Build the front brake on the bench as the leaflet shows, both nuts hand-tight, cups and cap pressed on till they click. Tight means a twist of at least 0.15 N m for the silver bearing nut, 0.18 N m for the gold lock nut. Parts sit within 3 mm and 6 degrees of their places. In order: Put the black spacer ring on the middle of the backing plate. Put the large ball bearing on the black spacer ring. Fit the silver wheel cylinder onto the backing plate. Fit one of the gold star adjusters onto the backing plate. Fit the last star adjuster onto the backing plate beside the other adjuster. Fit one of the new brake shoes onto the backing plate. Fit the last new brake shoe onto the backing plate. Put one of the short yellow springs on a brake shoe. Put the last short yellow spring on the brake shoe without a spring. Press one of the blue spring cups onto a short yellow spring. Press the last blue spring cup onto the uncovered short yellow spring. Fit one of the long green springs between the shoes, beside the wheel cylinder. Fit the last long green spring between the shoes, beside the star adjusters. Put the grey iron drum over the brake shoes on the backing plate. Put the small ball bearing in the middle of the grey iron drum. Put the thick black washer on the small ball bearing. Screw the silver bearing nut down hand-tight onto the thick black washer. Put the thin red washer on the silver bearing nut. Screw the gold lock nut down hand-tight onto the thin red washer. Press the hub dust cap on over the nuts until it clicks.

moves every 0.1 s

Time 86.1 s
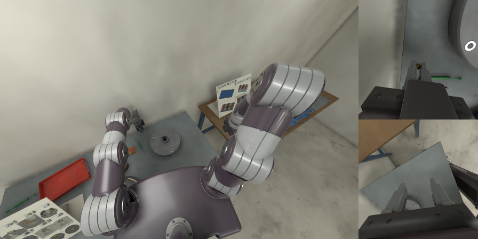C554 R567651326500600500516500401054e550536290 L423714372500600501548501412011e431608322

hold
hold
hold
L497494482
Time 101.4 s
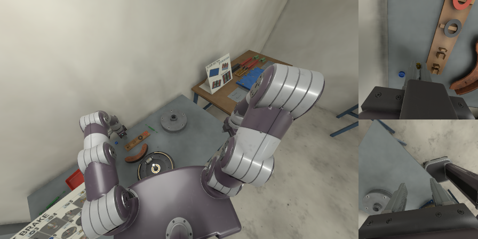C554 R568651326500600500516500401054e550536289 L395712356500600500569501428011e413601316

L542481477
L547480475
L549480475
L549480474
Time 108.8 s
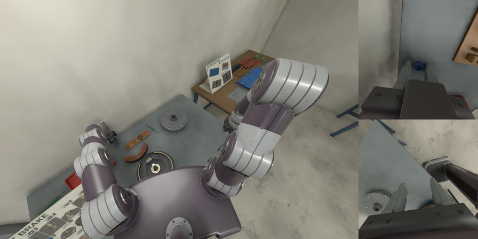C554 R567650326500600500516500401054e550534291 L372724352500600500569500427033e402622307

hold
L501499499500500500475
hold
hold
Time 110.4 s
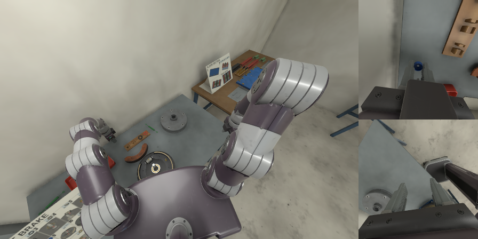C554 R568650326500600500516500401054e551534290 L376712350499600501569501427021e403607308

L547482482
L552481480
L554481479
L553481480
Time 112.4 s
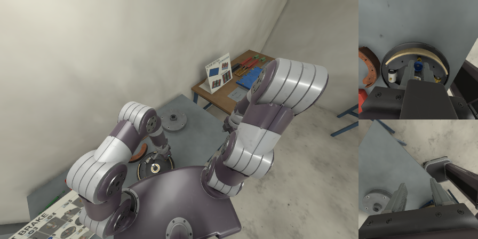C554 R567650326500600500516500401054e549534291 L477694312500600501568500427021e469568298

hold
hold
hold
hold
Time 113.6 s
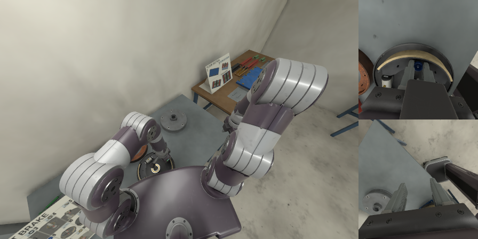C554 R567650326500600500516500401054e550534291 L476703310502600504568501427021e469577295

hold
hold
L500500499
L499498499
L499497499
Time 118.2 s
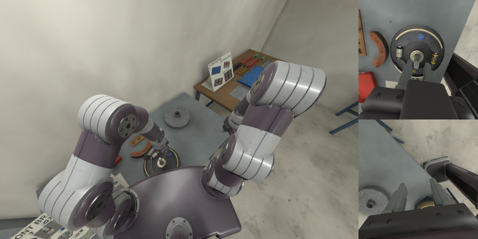C554 R567651326500600500516500401054e550535291 L476670310502600503568501427028e463549284

L481500502500500501500
L460499502
L447499502500500501500
L443500503500500502500
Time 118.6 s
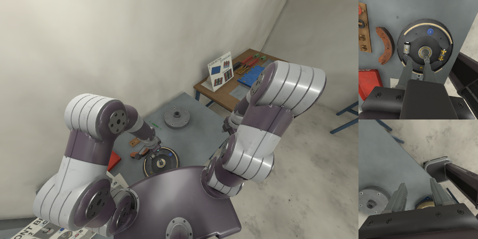C554 R567651326500600500516500401054e549535290 L466670311502600503568501427028e455548284

L442500503
L442499503500499502504
L442499503499499502500
L441500503
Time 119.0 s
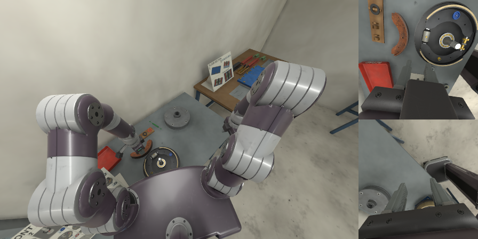C554 R567651326500600500516500401054e550535291 L440670313501600502569501427032e442548285

L440500502499500502500
L440501500
L442505495
L445509488
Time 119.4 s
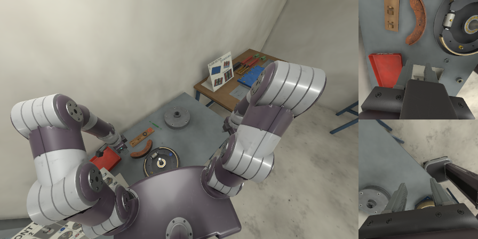C554 R567651326500600500516500401054e550535291 L419671314501600501569500427032e427551286

L448514480499500502500
L451517474
L454520470
L457522467
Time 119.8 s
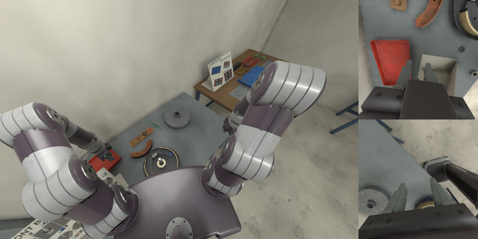C554 R567651326500600500516500401054e550535291 L396679305501600501569500427032e413557283

L459523465499500501500
L459523465499499501504
L459523465
L459523465499500501497
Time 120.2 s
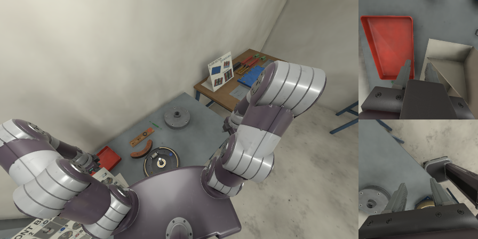C554 R567651326500600500516500401054e550535291 L381687293501600500569499428036e398565277

L459523465
L460522465
L460522465
L459523465
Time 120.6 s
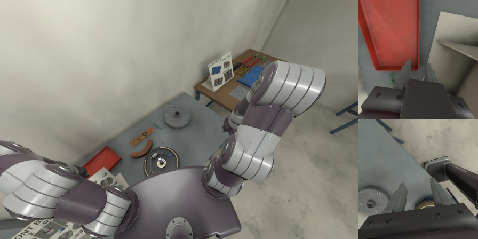C554 R567651326500600500516500401054e550535291 L362698278502600500569499428033e385576268

L459523465
L460522466
L460522466
L461522466
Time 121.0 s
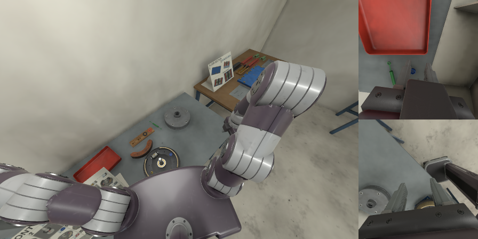C554 R567651326500600500516500401054e550535291 L345709264502600500569499428033e376589258

L465519470500499502500
L471516475
L483509485
L494502494
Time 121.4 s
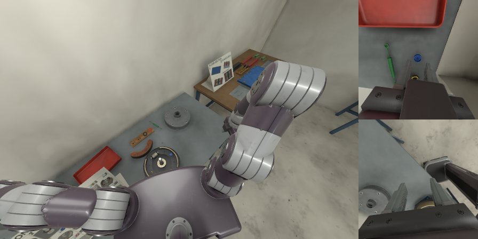C554 R568651326500600500516500401054e551535291 L333716255501600501569500428033e372600251

hold
hold
hold
hold
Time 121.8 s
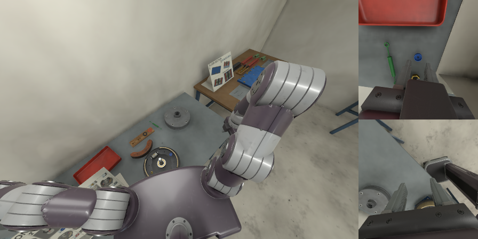C554 R567651326500600500516500401054e550535291 L333716254500600500570500428033e371600250

hold
L501499500
hold
hold
L503514503
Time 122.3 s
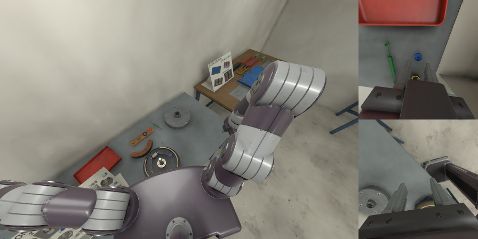C554 R567651326500600500516500401054e550535291 L333716254500600500570500428033e372600251

L504527505
L504525504
L502512502
L501503500
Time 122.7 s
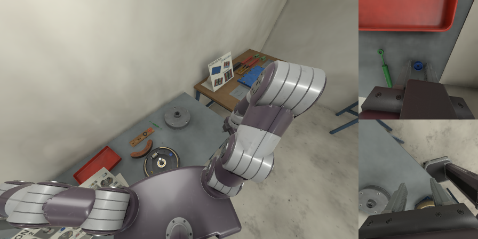C554 R568651326500600500516500401054e551535291 L334725256500600500570500428033e371608252

hold
hold
L501499500500500500475
hold
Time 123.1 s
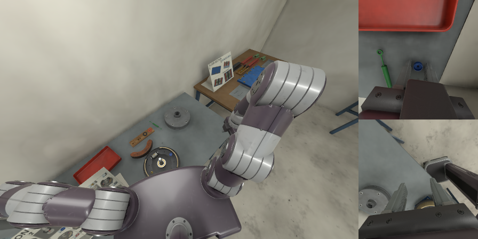C554 R567651326500600500516500401054e550535291 L334725256500600500570500428022e371608252

hold
hold
L501498500
L501494500
L501487500
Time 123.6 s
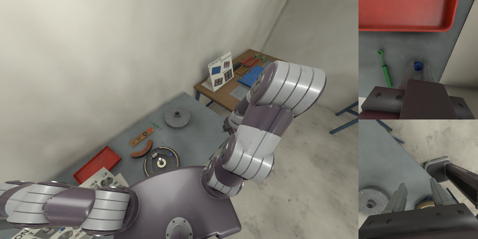C554 R567651326500600500516500401054e550535291 L334724256500600500570500428020e371607252

L502475500
L502467499
L502476499
L501490500
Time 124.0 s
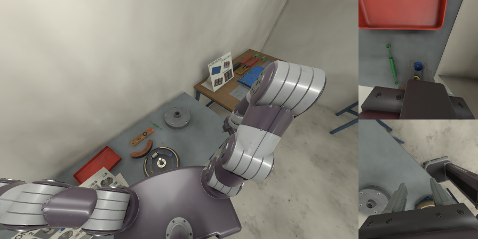C554 R567651326500600500516500401054e550535291 L334714256499600500570500428020e372598252

L501498500
hold
L503499502500499500500
L513496514500490500500
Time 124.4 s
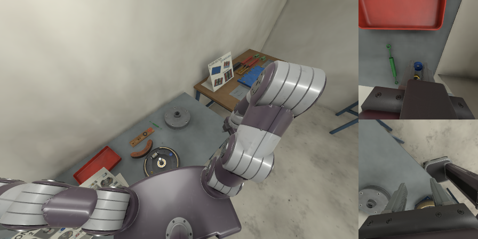C554 R568651326500600500516500401054e551535291 L334714256500600500570500428020e372597252

L524492528500480500500
L531489538500473500500
L535488543500470500500
L537488544500469500500
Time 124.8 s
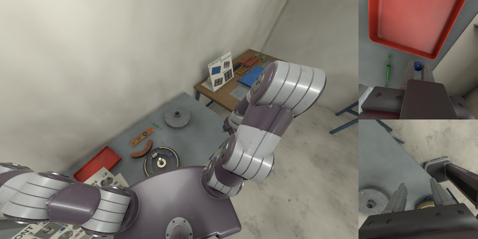C554 R567651326500600500516500401054e550535291 L346710270499600499590500457020e377590262

L537489544501468499500
L537489544501468499500
L537488544501468499500
L537488544501468499500
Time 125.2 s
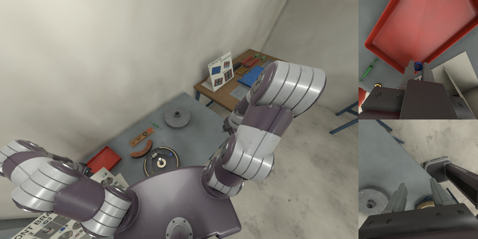C554 R567651326500600500516500401054e550535291 L361705289499600499600501502020e386583276

L537488544501469499500
L537488545501468500500
L537488544501468500500
L538488544502468499500
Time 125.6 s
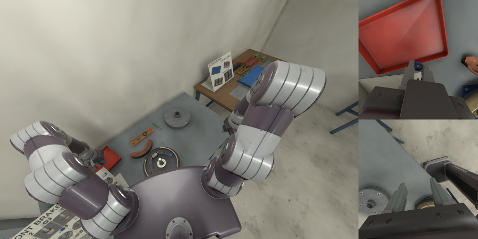C554 R567651326500600500516500401054e550535291 L376701307499600499588502547020e397579289

L538489542502469499500
L541489538501469499500
L546489531501468499500
L551491514502468499500
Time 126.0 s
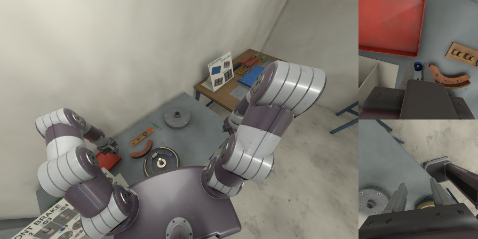C554 R567651326500600500516500401054e550535290 L393696322499600500558501581020e410575298

L554494496501468498500
L554497481501468498500
L550499472500468499500
L549500467500468499500
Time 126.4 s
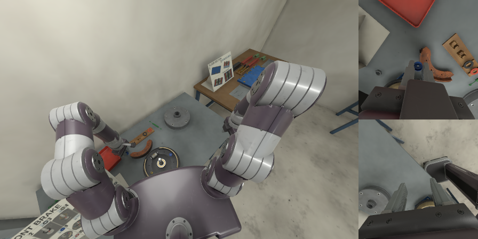C554 R567651326500600500516500401054e550535290 L414695317499600500516500599020e422570299

L548500466500468499500
L548500466500468499500e530495499
L547499466499468499500e535497498
L548499467499468499500e539499496
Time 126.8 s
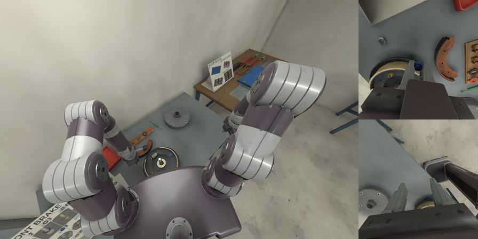C554 R567651326500600500516500401054e550535290 L434695303499600500470500595020e435567299

L547500467500469499500e542500498
L541500470500472499500e541502498
L533500475500478499500
L520500485500486499500
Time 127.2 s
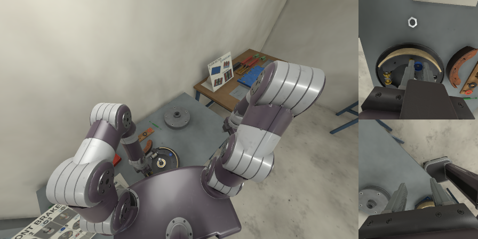C554 R567651326500600500516500401054e550535291 L451695291499600500435499576020e452568298

L509500493499494499500
hold
L500500499500500500500
hold
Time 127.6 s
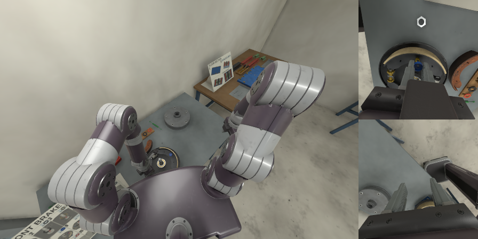C554 R567651326500600500516500401054e550535291 L454695289499600499431500573020e455568297

hold
L499499499
hold
L500505500
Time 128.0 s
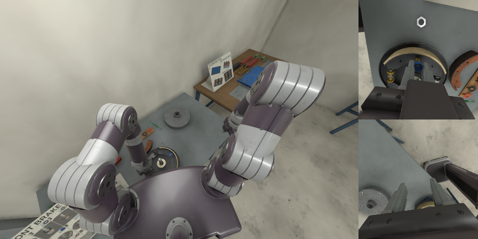C554 R567651326500600500516500401054e550535291 L454695289499600499431500573020e455568297

L502514501500500499500
L502519502
L501517500
L500512499501500500500
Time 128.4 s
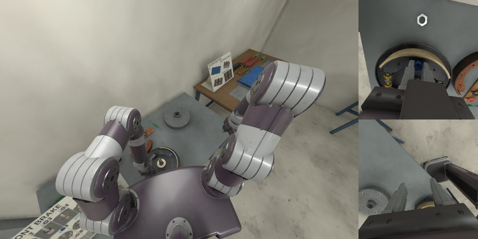C554 R567651326500600500516500401054e550535291 L454702290500600499431501573020e456575301

L499508499
L499505499
hold
L499504499
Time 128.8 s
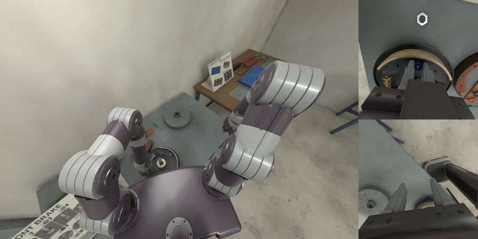C554 R567651326500600500516500401054e550535292 L454704290500600500431500573020e456577302

hold
hold
L499501499
L499498499
L499497499
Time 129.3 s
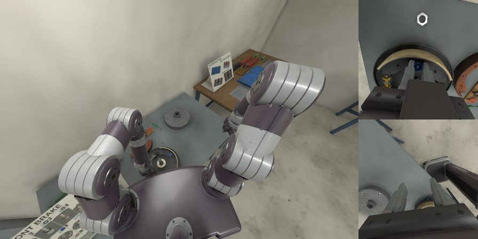C554 R567651326500600500516500401054e550535291 L454703290500600500431500573020e456577301

hold
hold
L499497499500500500515
L499497499500500500508
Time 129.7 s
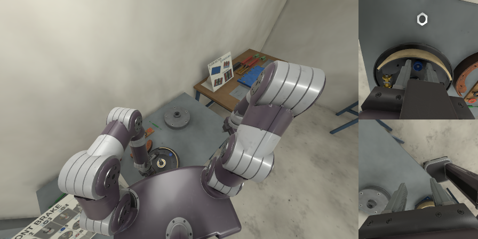C554 R567651326500600500516500401054e550535291 L454703290500600499431500573035e456577301

hold
hold
L500499499
L500495499
L499489499
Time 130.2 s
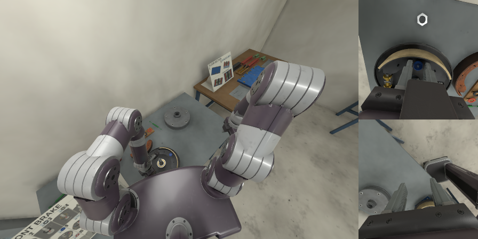C554 R567651326500600500516500401054e550535291 L455703290500600499431500573028e456576300

L499479499
L497471500500501500500
L483475505501509500500
L467484512502519500500
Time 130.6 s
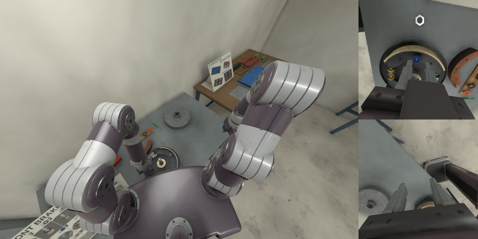C554 R567651326500600500516500401054e550535291 L452692291500600500435500576028e452565296

L454489517501526500500
L449489519499529501500
Re500500499 L448488519498530501500e458489497
L451487518497529500503
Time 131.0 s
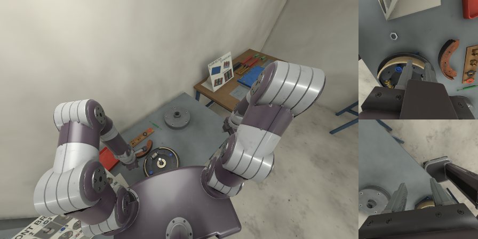C554 R567651326500600500516500401054e550536291 L435688298501600500464500593028e433560294

L464490512497522499500
L477494507498513499495
L484495506499508499500
L486497502499508499500
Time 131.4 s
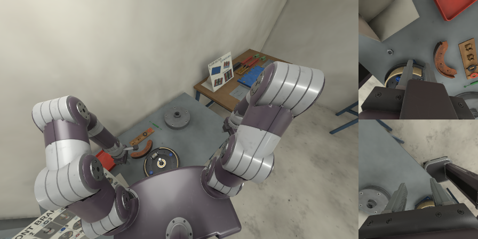C554 R567651326500600500516500401054e550536291 L421685303502600496492504600026e425559293

L486498500498508500500
L486499501499508500500
L487498503499507499500
L486497502499508498500
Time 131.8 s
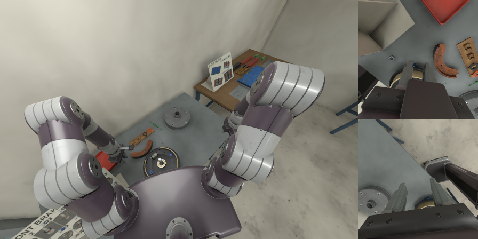C554 R567651326500600500516500401054e550536291 L415684304503600494504506600026e421559293

L472498499498516496500
L457501495496524493503
L448507488497529490500
L448511481498530489495
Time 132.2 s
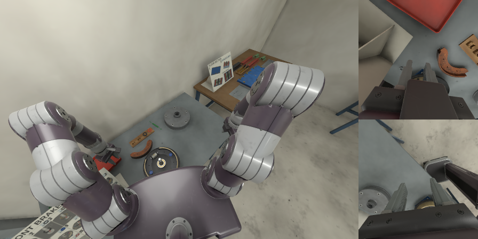C554 R567651326500600500516500401054e550536291 L400685302511599488535507593029e408563290

L451514477501529490500
L453515475503528491500
L454516473502528493500
L453516472501529495500
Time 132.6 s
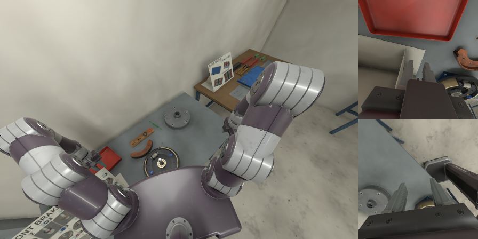C554 R567651326500600500516500401054e550536291 L380692293520597485570497572024e392572284

L452517472501530497500
L451517473501529499503
L450517473501530501500
L451516474501530502500
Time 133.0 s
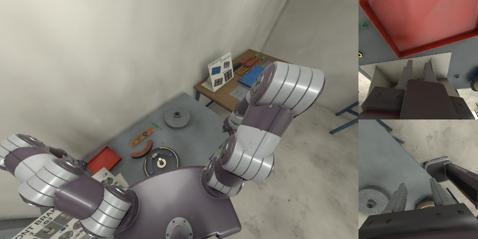C554 R567651326500600500516500401054e551536291 L360699282516596479593492537027e382583277

L450516474500531504496
L449516473498532505500
L449516473497532506500
L448515474495532508500
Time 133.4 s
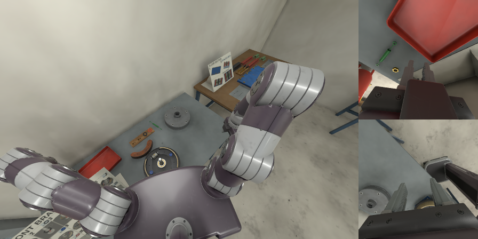C554 R567651326500600500516500401054e550536291 L338706272502597474600496492023e375594272

L448515474492532508500
L449514474490531508500
Re500500499 L454513476488527508500e487525495
L460510480487523507500
